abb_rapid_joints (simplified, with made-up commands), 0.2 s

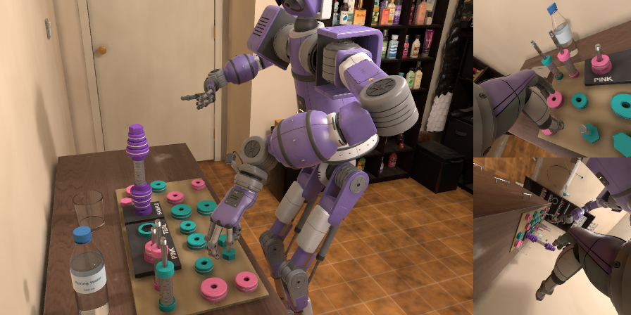R joints -42 56 38 108 -21 59 -14, 329 -352 204, 94 30 -15, -30 95 0, 96, tips 15 -12 123, 21 106 124, 4 106 125, -13 107 122. L joints 105 80 -117 116 32 -59 97, 427 400 100, 0 0 -100, -82 -57 0, 64, tips 15 -7 124, 24 -86 125, 6 -86 125, -10 -40 66. Torso joints 485. Base. Camera 666 1133 677, -30 -85 -42, -95 32 3
T_ROB_R: MoveAbsJ [-41.9,55.7,37.7,107.6,-20.9,59.2,-14.0], v10, fine, tool0;
T_ROB_R: g_MoveTo 96.0;
T_ROB_R: Set_thumb [14.9,-12.1,123.1];
T_ROB_R: Set_index [21.1,105.7,124.2];
T_ROB_R: Set_middle [3.9,106.3,125.3];
T_ROB_R: Set_ring [-12.5,106.7,121.6];
T_ROB_L: MoveAbsJ [104.6,79.8,-117.4,116.0,31.9,-59.4,96.6], v10, fine, tool0;
T_ROB_L: g_MoveTo 63.7;
T_ROB_L: Set_thumb [14.7,-7.4,124.3];
T_ROB_L: Set_index [23.7,-86.0,125.5];
T_ROB_L: Set_middle [6.4,-86.2,125.1];
T_ROB_L: Set_ring [-10.0,-40.1,66.0];
Set_torso [485.5];
Set_base [0.0,0.0,0.0];

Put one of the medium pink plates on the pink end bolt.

T_ROB_R: MoveAbsJ [-41.9,55.7,37.7,107.6,-20.9,59.1,-14.0], v10, fine, tool0;
T_ROB_R: Set_thumb [14.9,-12.0,123.1];
T_ROB_R: Set_ring [-12.6,106.7,121.6];
T_ROB_L: MoveAbsJ [100.4,82.5,-118.4,114.8,27.8,-58.3,103.1], v300, fine, tool0;
T_ROB_L: g_MoveTo 64.1;
T_ROB_L: Set_thumb [14.8,-7.2,124.3];
T_ROB_L: Set_middle [6.6,-86.6,124.9];
T_ROB_L: Set_ring [-10.0,-40.1,66.1];
Set_base [-0.3,0.2,0.0];
